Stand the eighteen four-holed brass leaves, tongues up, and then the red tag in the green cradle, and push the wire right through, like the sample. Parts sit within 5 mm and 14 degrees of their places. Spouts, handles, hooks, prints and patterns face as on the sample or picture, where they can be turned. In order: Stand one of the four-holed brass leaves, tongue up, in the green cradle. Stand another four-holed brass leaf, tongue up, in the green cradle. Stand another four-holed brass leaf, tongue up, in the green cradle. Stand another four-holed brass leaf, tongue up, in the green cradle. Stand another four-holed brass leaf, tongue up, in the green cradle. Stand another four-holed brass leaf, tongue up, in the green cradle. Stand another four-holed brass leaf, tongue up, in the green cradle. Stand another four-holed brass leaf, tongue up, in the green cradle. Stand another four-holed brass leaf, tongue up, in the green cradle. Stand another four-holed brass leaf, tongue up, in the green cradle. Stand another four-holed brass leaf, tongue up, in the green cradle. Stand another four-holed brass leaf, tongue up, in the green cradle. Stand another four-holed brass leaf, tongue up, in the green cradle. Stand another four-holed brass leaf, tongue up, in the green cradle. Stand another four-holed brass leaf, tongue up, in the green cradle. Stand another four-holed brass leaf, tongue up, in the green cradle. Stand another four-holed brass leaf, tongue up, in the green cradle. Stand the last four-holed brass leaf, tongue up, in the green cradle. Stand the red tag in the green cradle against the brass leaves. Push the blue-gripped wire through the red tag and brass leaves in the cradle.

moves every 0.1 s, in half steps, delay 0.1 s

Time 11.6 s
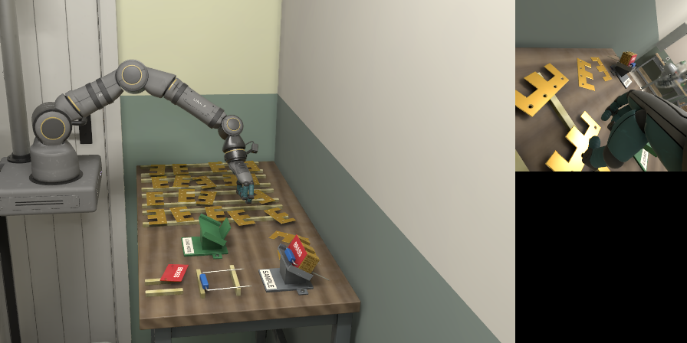C521 R498685656497600500538501407017t513519590i514560592m505536563e416602684

R498546498
R498538498
R498528500
R498516500
hold
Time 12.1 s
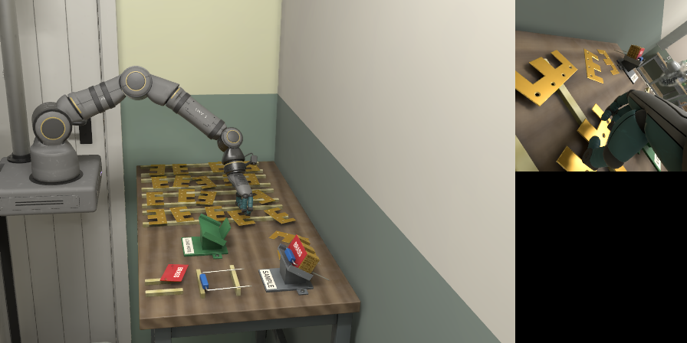C521 R497693656497600500538501407017t513519590i514560592m505536563e418607685

hold
hold
R500502498
R500506498
R500512500
R500516500500502500500
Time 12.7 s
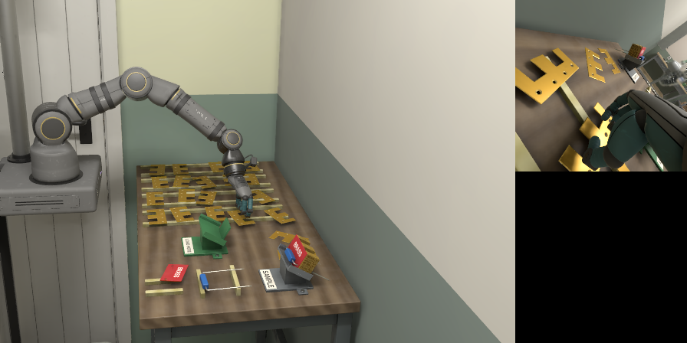C521 R497695656497600500538501407017t513519590i514560592m505536563e418608685

R498516500
R498512498
hold
R500502500
R500500500
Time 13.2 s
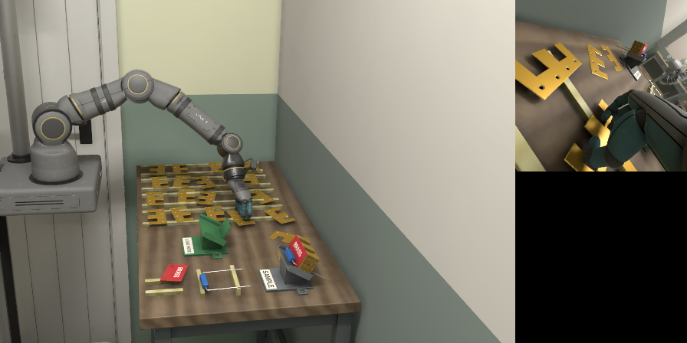C521 R497697656497600500537501407017t513519590i514560592m505536563e419610686

Rt501505500i501495500
hold
Ri501495500
Ri500495500
Rt500501500i500495500
Rt500498500i500499499
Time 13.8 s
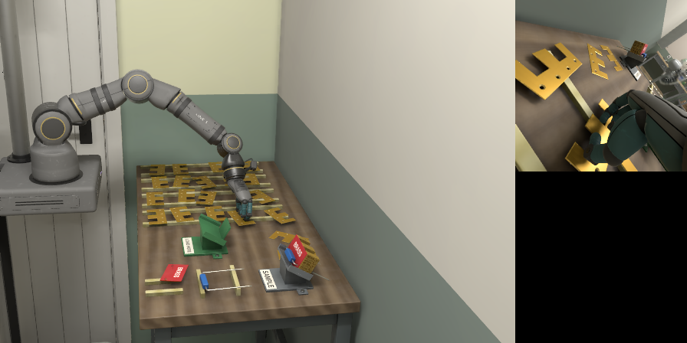C521 R497697656497600500537501407010t514523590i515554592m505536563e419610686

Rt500501499i501497498m500500498
Rt500505498i501495497m500500497
R500498500
R500494500t501506498i501493497m500500497
R500488500
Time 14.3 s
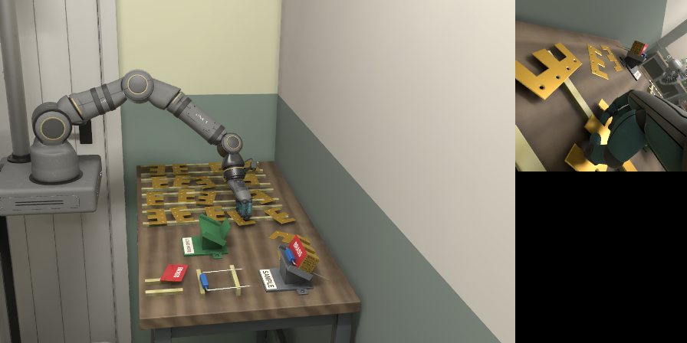C521 R497697656497600500537501407010t514523591i515554592m505536560e419610686

R500480498m500500497
R500476498
R500472498
R500476500t500506497m500500497
R500480500
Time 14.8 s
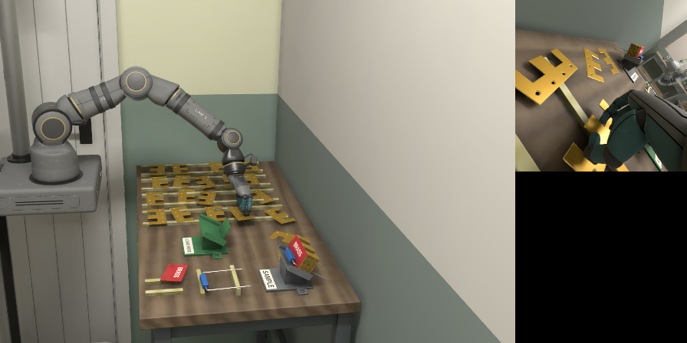C521 R497693656497600500537501407010t515523591i515553592m505536556e418607686

R500486500
R500492498
Rm500501499
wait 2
R501496496500500498500
R502492490501500494500
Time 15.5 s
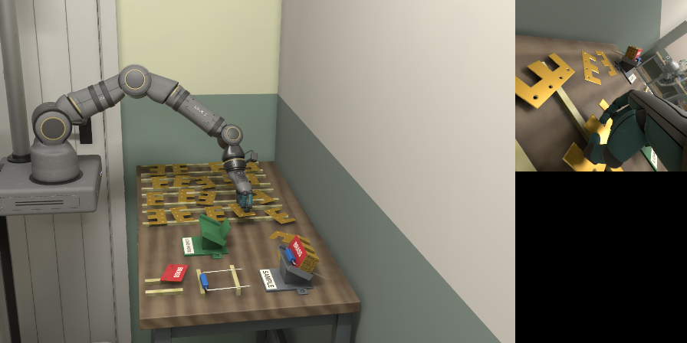C521 R497691656497600500537501407010t515523591i515553592m505537553e417606685

R503476472503502486500
R505460450507504475500
R506436424510508459500
R504418403514510446500
R495412393518512434500
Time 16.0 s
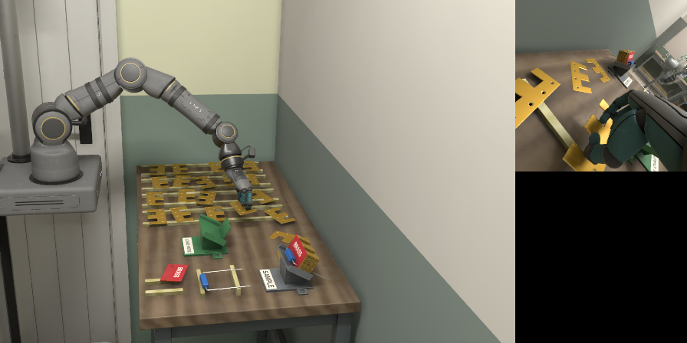C521 R498685648511599503535499406010t515523591i515553592m505537553e415600684

R485416392521510431500
R473436402523510429500
R467458413523508433500
R462486430522508437500
R462506442518506444500
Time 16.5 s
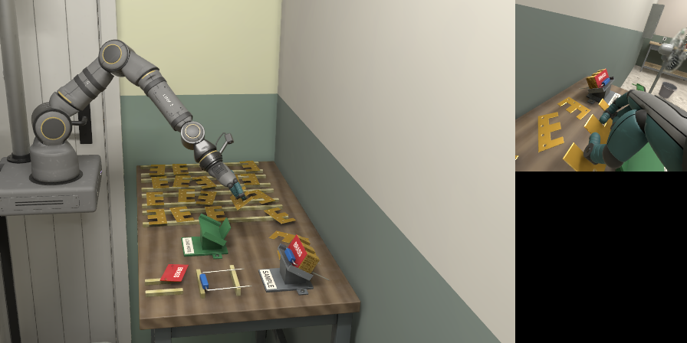C521 R496668626559579515527499404010t515523591i515553592m505537553e407588680

R465524459514504456500
R473532471512502468500
R483528485508500481500
R491518492504500489500e516520499
R496508497
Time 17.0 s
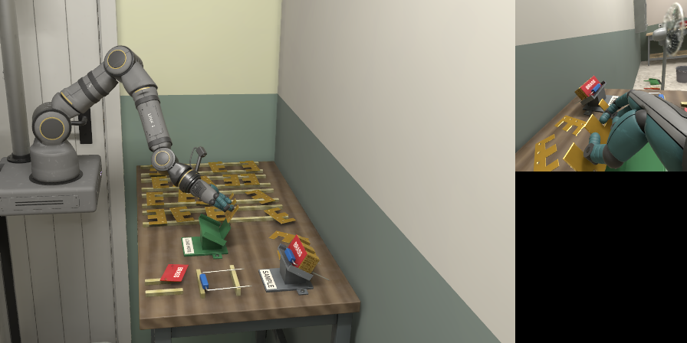C521 R490672617581555521524502403010t515523591i515554592m505537553e411593677

hold
hold
hold
R498504500
R496512499502502500500
R492524497
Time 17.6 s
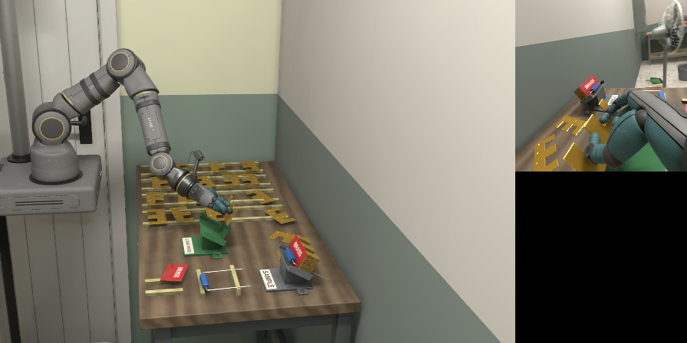C521 R490673617582553521524502403010t515523591i515554592m505537553e413595678

R491532496
R489538496
R488538498
R490534498
R492524499
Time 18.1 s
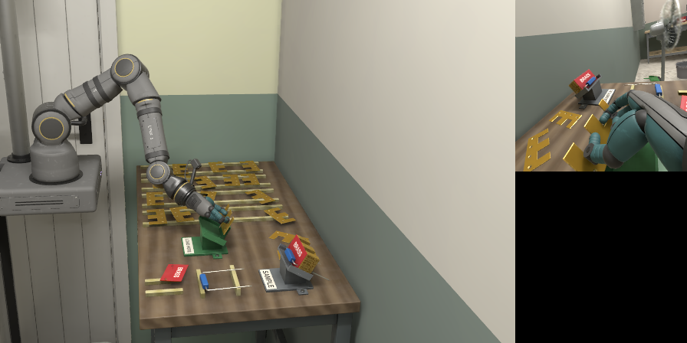C521 R487680617582553521523503403010t515523591i515554592m505537553e415599678

R494516499t499506497i501493498
R496510499t499505497i501495498
Rt500502499i500498499
Rt501499500i500500499
R500498500t500498500i500501499
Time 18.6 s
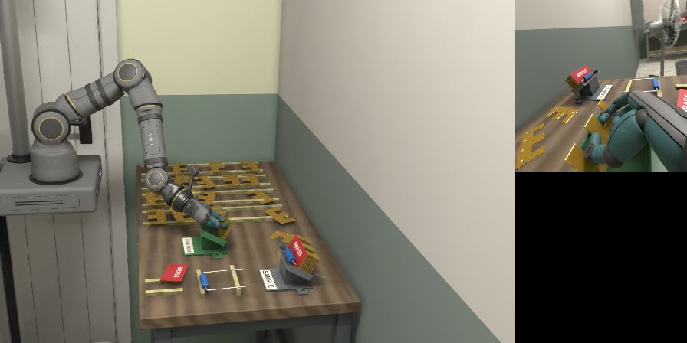C521 R486684616582553521523503403010t514523591i515554592m505537553e417601677

Rt500497500i500502500
Rt499495500i499506500m500499502
Ri499506500m500500505
Rt500498500m500499506
Rm500500505
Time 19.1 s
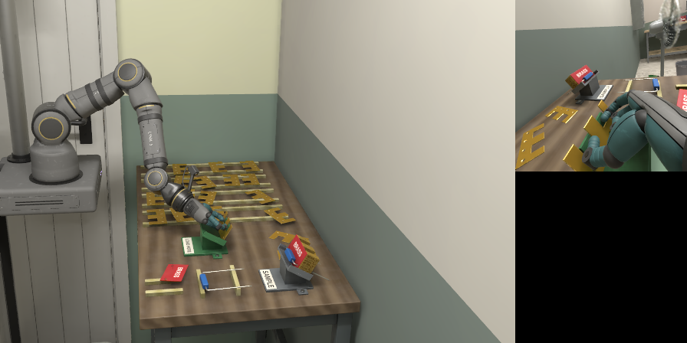C521 R486684616582553521523503403017t514518591i514559591m505537555e417601677

Rm500500504
Rm500500503
hold
hold
R496496499
R490490498
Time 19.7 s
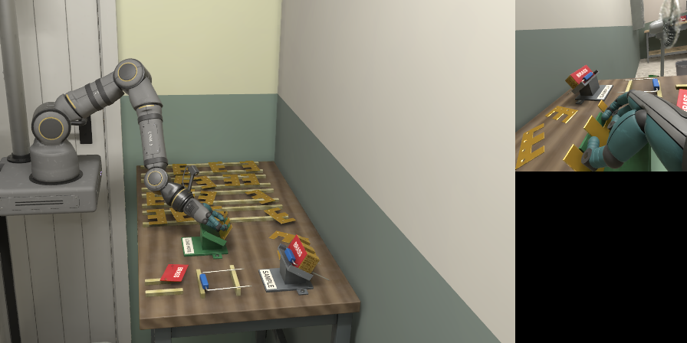C521 R486684616582553521523503403018t514518591i514561591m505536562e417601677

R482480497e489482504
R476472498500500502500e483474505
R470466507499500508500e471460513
R466462520495500515500
R464460542491498529500
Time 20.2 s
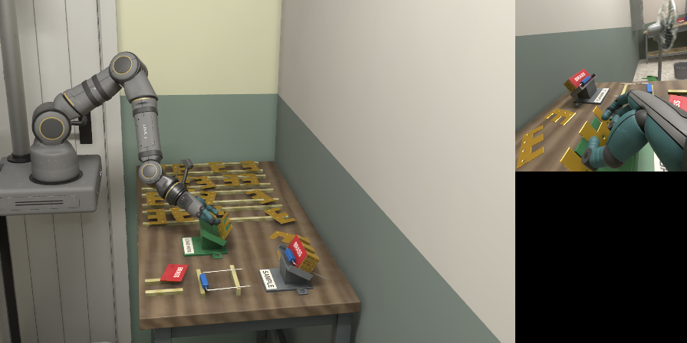C521 R481678617581555521523503403018t514518591i514561591m505536562e414597678

R460462562486496542500
R452478585482494556500
R443502599480494565500
R439534611476492573500
R439558613478490577500
